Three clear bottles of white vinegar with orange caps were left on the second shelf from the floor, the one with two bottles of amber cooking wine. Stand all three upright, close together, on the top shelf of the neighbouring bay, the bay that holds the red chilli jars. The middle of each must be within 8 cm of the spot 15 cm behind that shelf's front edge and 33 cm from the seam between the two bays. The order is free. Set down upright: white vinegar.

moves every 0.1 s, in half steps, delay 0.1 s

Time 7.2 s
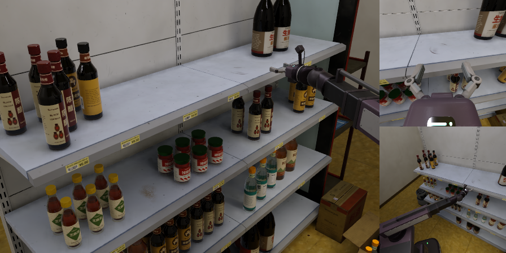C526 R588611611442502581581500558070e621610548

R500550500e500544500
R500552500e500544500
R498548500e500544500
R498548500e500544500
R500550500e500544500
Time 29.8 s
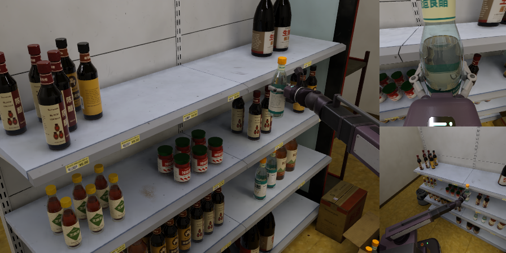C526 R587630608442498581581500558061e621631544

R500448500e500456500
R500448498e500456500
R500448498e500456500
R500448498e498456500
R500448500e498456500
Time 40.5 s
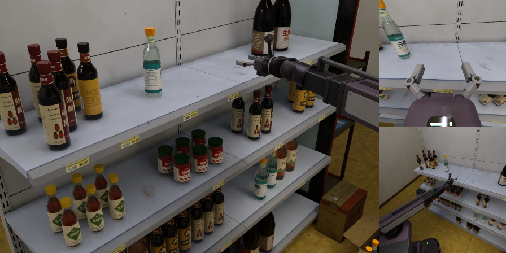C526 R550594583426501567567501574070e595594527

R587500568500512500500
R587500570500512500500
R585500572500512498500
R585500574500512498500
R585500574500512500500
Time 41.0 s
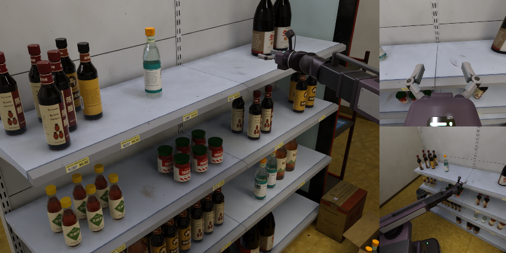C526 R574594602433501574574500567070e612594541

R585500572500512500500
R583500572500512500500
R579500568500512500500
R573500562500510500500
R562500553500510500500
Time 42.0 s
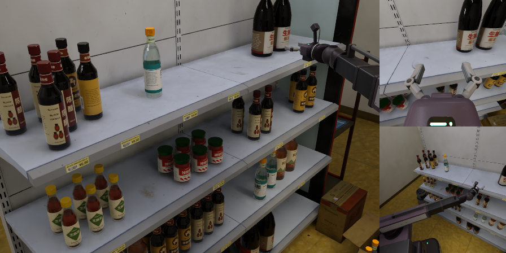C526 R605594629444501583583500556070e635594564

hold
R500500500
R500502500
R500506500
R500514500e498514498
R500522500e498522498
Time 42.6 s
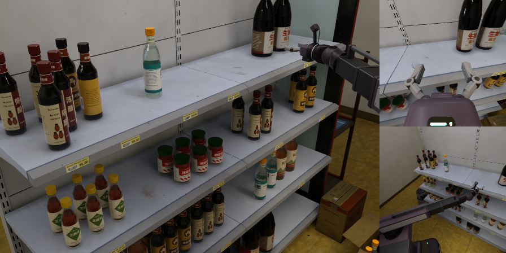C526 R605595629444501583583500556070e635594564

R498528500e498530498
R498534500e498536498
R500542500e498540498
R500548500e500544498
R500554500e498544498
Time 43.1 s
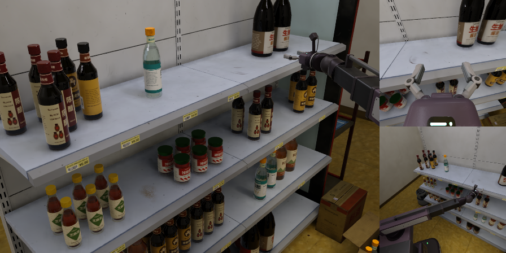C526 R605604629444501583583500556070e635603564

R500558500e498544498
R500554500e498544498
R500548500e498544498
R500550500e498544498
R498550500e498544498
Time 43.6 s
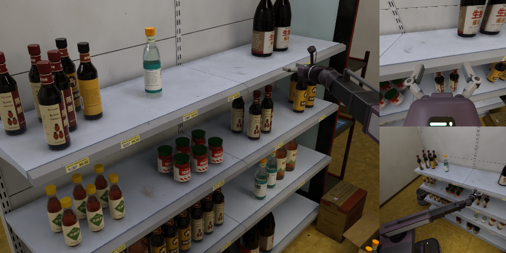C526 R605618629444502583583500556070e635615564

R498552500e498544498
R500552500e498544498
R500550500e500544498
R500550500e498544498
R500552500e498544498
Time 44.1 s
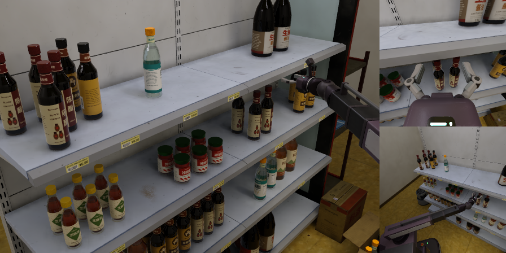C526 R605630629444503583583500556070e635628564

R500548500e498544498
R500548500e498544498
R500550500e498544498
R500552500e498544498
R500552500e498544498
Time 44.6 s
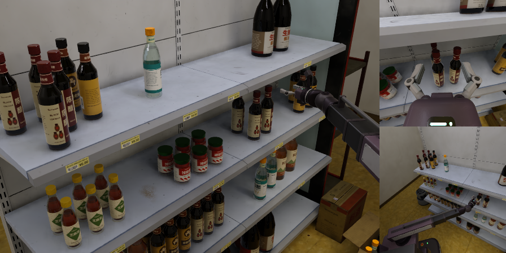C526 R605643629444503583583500556070e635640564

R498550500e498544498
R498550500e498544498
R500550500e498544498
R500550500e500544498
R500552500e498544498
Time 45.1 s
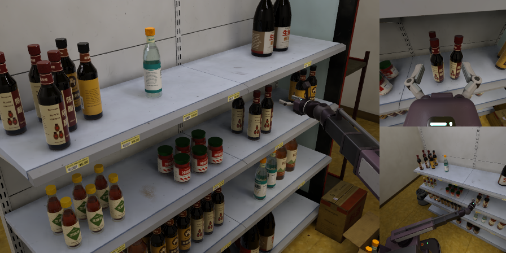C526 R605655629444503583583500556070e635653564

R500550500e498544498
R500550500e498544498
R500550500e498544498
R500550500e498544498
R500550500e498544498
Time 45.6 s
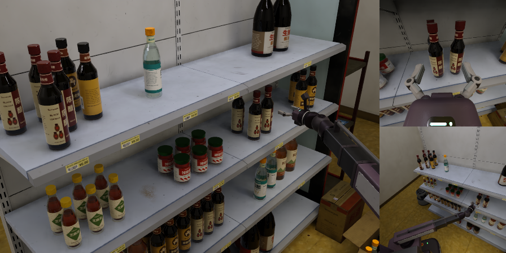C526 R605668629444503583583500556070e635665564

R500548500e498544498
R498550500e498544498
R498548500e498544498
R500544500e498544498
R500536500e500542498
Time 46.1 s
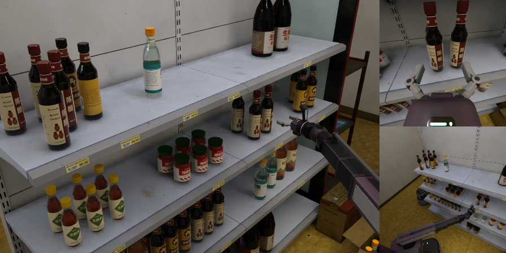C526 R605679629444502583583500556070e635678564

R500528498e500532498
R500518498e498520498
R500510500e498512500
hold
hold
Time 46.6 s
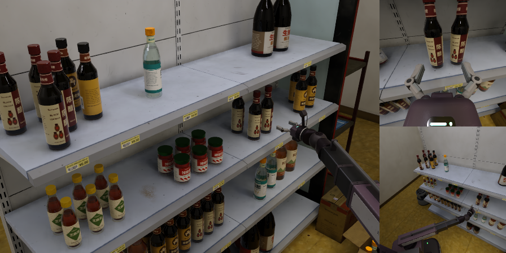C526 R605686629444501583583500556070e635685564

hold
R500502500
R500508500e498508498
R500514500e498516498
R500522500e498524498
R500528500e498530498
R498536500e498536498
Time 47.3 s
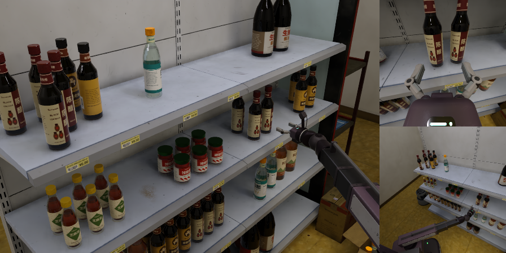C526 R605688629444501583583500556070e635688564

R498542500e498540498
R500548500e498544498
R500554500e500544498
R500554500e500544500
R500554500e498544500
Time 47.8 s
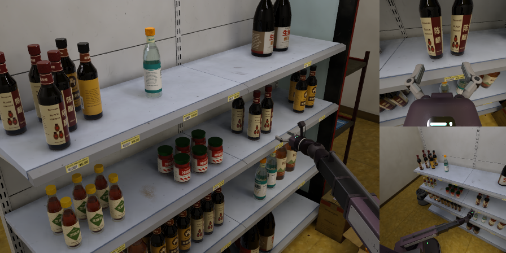C526 R605700629444502583583500556070e635699564

R500550500e498544498
R500550500e498544498
R500550500e498544498
R500552500e498544498
R500552500e498544498
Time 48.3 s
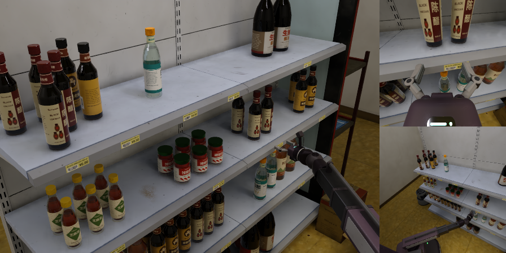C526 R605713629444502583583500556070e635712564

R500552500e498544498
R500550500e498544498
R500548500e498544498
R500548500e498544498
R500550500e498544498
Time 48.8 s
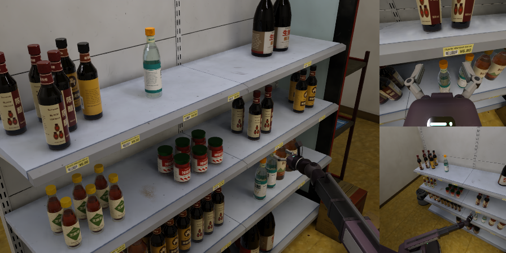C526 R605725629444502583583500556070e635724564

R500552500e498544498
R498552500e498544498
R498552500e498544498
R500550500e498544498
R500550500e500544498
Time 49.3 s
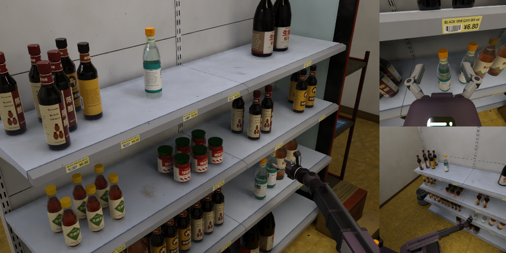C526 R605738629444503583583500556070e635737564

R500550500e500544498
R500550500e498544498
R500548500e498544498
R500550500e498544498
R500552500e498544498
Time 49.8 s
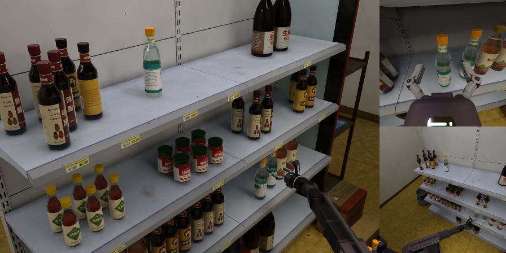C526 R605750629444502583583500556070e635749564

R500550500e498544498
R500548500e498544498
R500548500e498544498
R500550500e498544498
R500552500e498544498
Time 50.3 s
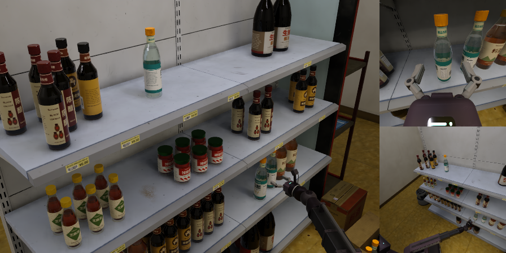C526 R605762629444502583583500556070e635762564

R500550500e498544498
R500544500e498544498
R500536500e498544498
R500528500e498532498
R500518500e498520498
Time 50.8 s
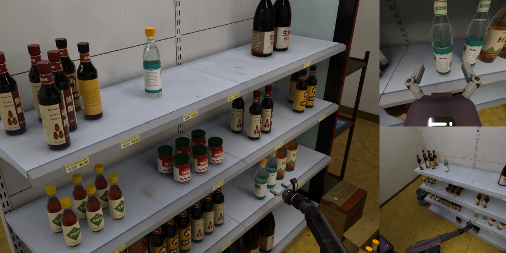C526 R605775629444501583583500556070e635774564

R500510500e498512498
hold
hold
R496500502
R485500519
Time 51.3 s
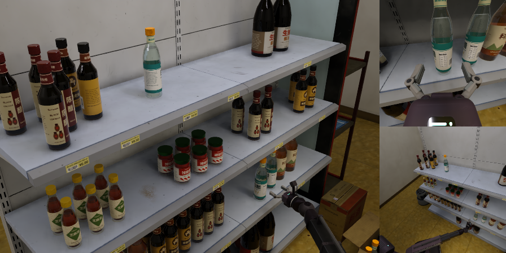C526 R605777629444501583583500556070e635777564

R474500537
R472500543
R476500537
R481500527
R487500517
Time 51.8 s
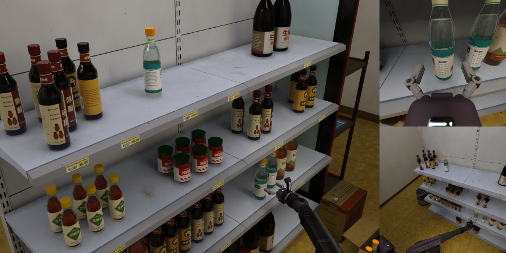C526 R600777637444501583583500556070e630777572

R494500508
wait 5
R498500500
hold
hold
hold
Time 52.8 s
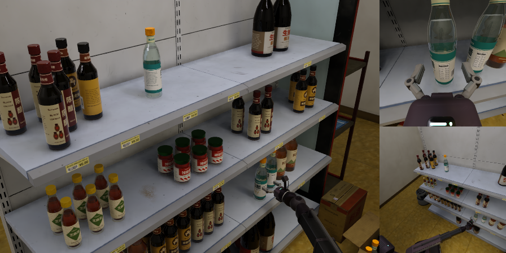C526 R598777639444501583583500556070e628777575

R489500516
R478500533
R470500543
R470500543
R472500539
R476500535
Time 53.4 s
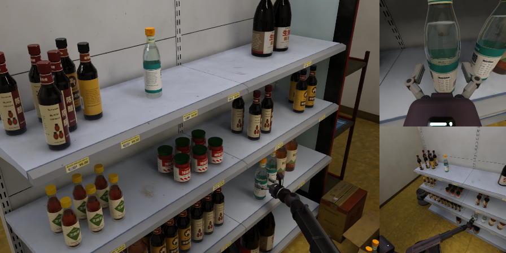C526 R593777646444501583583500556070e623777583

R483500525
R489500518
hold
R498500502
R500500500500502500460
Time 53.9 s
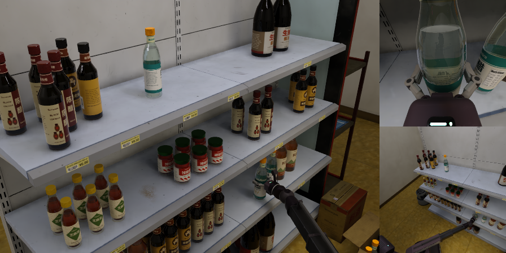C526 R588777654444501583583500556070e620777589

R500500500500502500460
R500498500502500500460
R500500500502500500460
R500500500500500500490
R500500500500500500490
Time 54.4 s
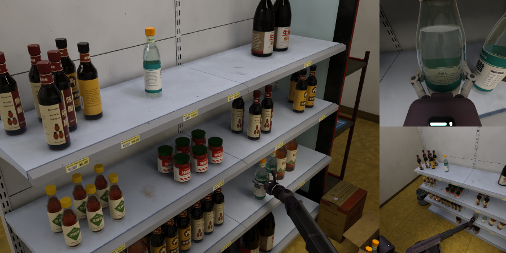C526 R588777654445501583583500555060e619777589

R500500500500500500490
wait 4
R500496500e500494500
R500484500e500482500
R500472500e500472500
R500472498e500474500
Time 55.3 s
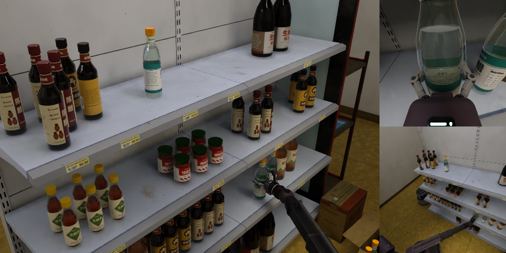C526 R588776654445500583583500555060e619776589

R500484500e500486500
hold
hold
hold
R500498498
R502498496
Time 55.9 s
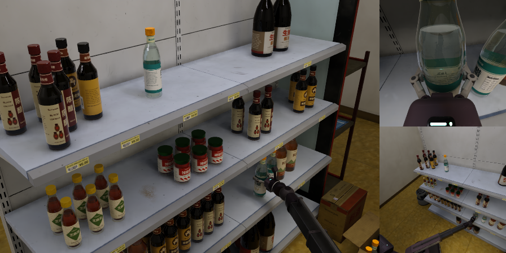C526 R588773654445500583583500555060e619772589

R511498482
R522498465
R533498447
R539498440
R543498434
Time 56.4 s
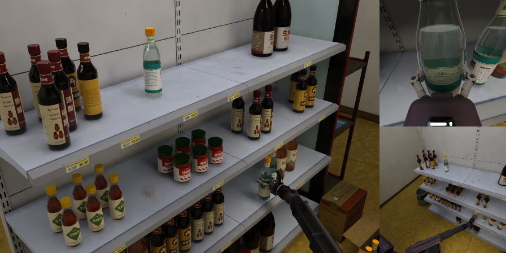C526 R593773645445500583583500555060e623772582

R545500434
R541498440
R532498449
R526498461
R519500471
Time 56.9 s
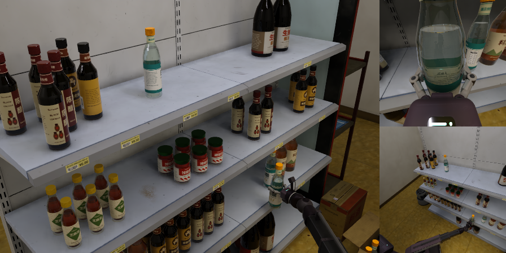C526 R603773631445500583583500555060e633772566

R509500484
R502498494
hold
hold
hold
R500492500
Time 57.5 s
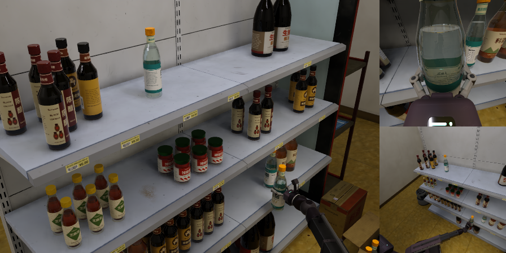C526 R606773627445500583583500555060e635772562

R500484500
R500476498e500478500
R500472498e500474500
R498464500e500466500
R498456500e500460502
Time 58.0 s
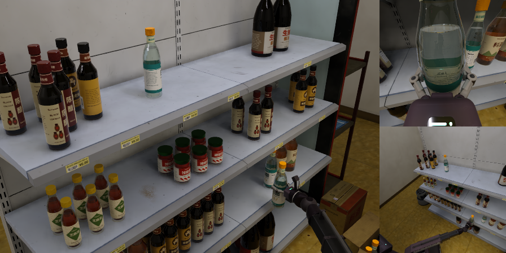C526 R606768627445500583583500555060e635768561

R500450500e500456500
R500444498e502456500
R500442498e502456500
R500444498e500456500
R500446500e500456502
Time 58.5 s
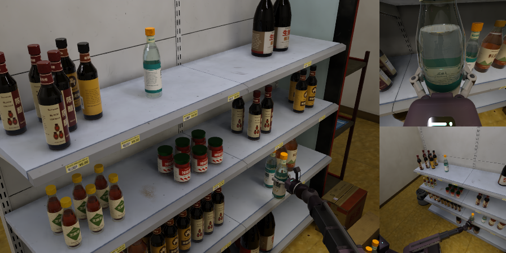C526 R606754627445498583583500555060e635756562

R500448500e500456502
R500448500e500456500
R500448500e500456500
R500448498e500456500
R500448498e500456500
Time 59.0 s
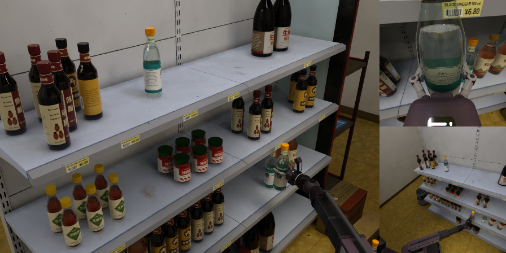C526 R606743627445498583583500555060e635743562

R500446498e500456500
R500446500e500456502
R500446500e500456502
R500450500e500456502
R500450498e500456500
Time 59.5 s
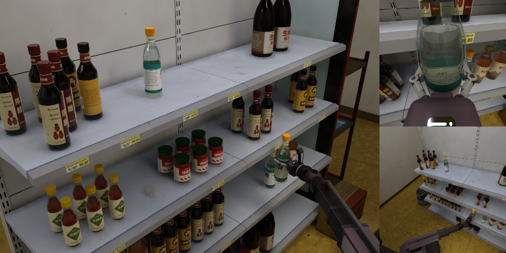C526 R606729627445498583583500555060e635731562

R500448498e500456500
R500448500e500456500
R500448500e500456502
R498448500e500456500
R498448498e500456500
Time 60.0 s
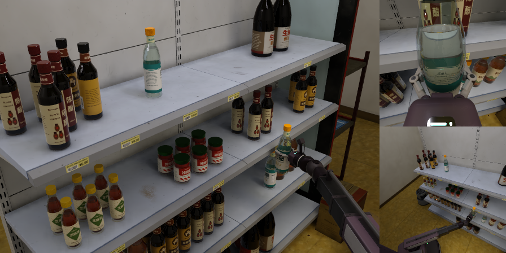C526 R606716627445498583583500555060e635718562

R500446498e500456500
R500448498e502456500
R500448500e500456500
R500448500e500456502
R500446498e500456500
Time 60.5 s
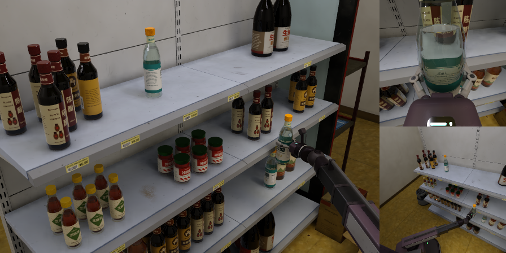C526 R606704627445498583583500555060e635706562

R500446498e500456500
R500450500e500456500
R500448500e500456502
R500450498e500456500
R500454498e500456500
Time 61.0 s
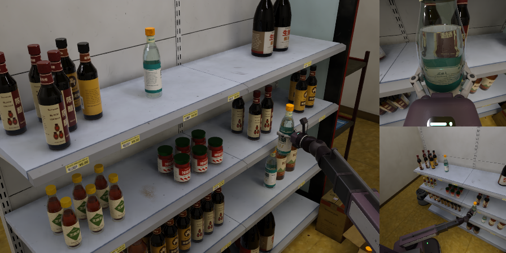C526 R606691627445498583583500555060e635693562

R500462498e500456500
R500470500e500468500
R500480500e500480502
R500488500e500492500
Re500498500
